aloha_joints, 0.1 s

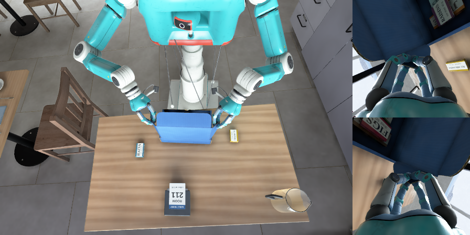R joints 48 47 -41 110 53 -62 68, 547 -138 176, 54 47 -70, 84 -26 48, 0, tips 0 -7 122, 8 0 123, 0 6 123, -7 0 123. L joints 39 31 -23 109 45 -78 55, 547 135 174, 54 -45 -71, -84 -25 -48, 0, tips 0 6 123, 7 0 123, 0 -7 123, -8 0 122. Torso joints 393. Base. Camera 860 60 918, -41 -12 -90, -9 99 -9
[0.682, 0.536, -0.403, 1.900, 0.779, -1.368, 0.954, 0.00, 0.000, 0.006, 0.123, 0.007, 0.000, 0.123, 0.000, -0.007, 0.123, -0.008, 0.000, 0.122, 0.843, 0.824, -0.718, 1.915, 0.927, -1.081, 1.187, 0.00, 0.000, -0.007, 0.122, 0.008, 0.000, 0.123, 0.000, 0.006, 0.123, -0.007, 0.000, 0.123, 0.393, 0.000, 0.000, 0.000]

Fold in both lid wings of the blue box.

[0.672, 0.486, -0.418, 1.940, 0.663, -1.413, 1.112, 0.00, 0.000, -0.017, 0.105, -0.023, 0.000, 0.096, 0.000, 0.026, 0.095, 0.022, 0.000, 0.098, 0.824, 0.775, -0.710, 1.962, 0.792, -1.149, 1.381, 0.00, 0.000, 0.014, 0.107, -0.023, 0.000, 0.095, 0.000, -0.024, 0.098, 0.024, 0.000, 0.096, 0.393, 0.000, 0.000, 0.000]
